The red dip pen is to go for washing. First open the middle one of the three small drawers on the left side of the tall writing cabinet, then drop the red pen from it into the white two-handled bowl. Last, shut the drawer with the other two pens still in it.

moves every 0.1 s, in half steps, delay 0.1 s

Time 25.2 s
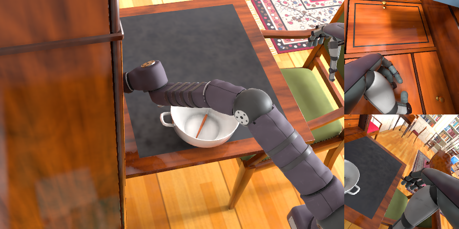C555 R623737465500600500476500597114t515476637i521609641m504609641r487610636l472611618e716680404 L454803459445561443575507434008t516476621i516440623m506465580r491468570l478469562e567730415

hold
L496498495
Li500499500
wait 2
L521490501t499510501i498487501
L543482507i498484501
L578466518t499508500i498485500e532446495
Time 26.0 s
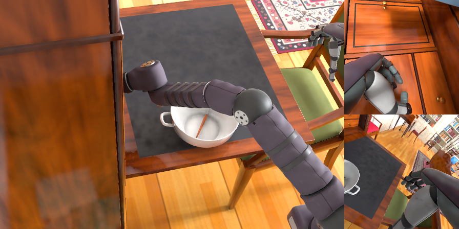C555 R623737465500600500476500597114t515476637i521609641m504609641r487610636l472611618e716680404 L454803459444561443575507434011t516478622i516439622m506465580r491468570l478469562e567730415

L602458526i500497500
L614452529i501503500
L611456526
L593464520i500503500
L570472514
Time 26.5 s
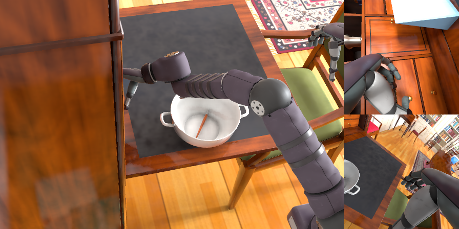C555 R623737465500600500476500597114t515476637i521609641m504609641r487610636l472611618e716680404 L473795464444561444575508434024t515486622i515429623m506465580r491468570l478469562e576717413

L541482507
hold
hold
hold
hold
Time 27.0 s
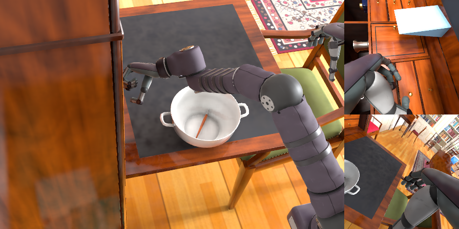C555 R623737465500600500476500597114t515476637i521609641m504609641r487610636l472611618e716680404 L482792466445561443575507434023t515486622i515431623m506465580r491468570l478469562e580712413

hold
hold
hold
hold
hold
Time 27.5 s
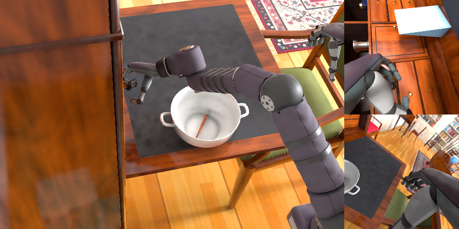C555 R623737465500600500476500597114t515476637i521609641m504609641r487610636l472611618e716680404 L482792466445561443575507435023t515486622i515431623m506465580r491468570l478469562e580712413

hold
hold
hold
hold
hold
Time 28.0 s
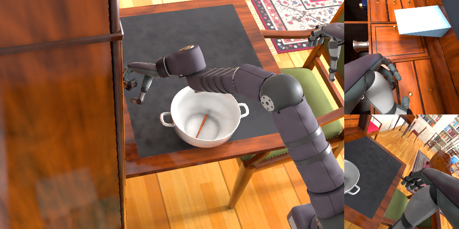C555 R623737465500600500476500597114t515476637i521609641m504609641r487610636l472611618e716680404 L482792466445561443575507435023t515486622i515431623m506465580r491468570l478469562e580712413

done
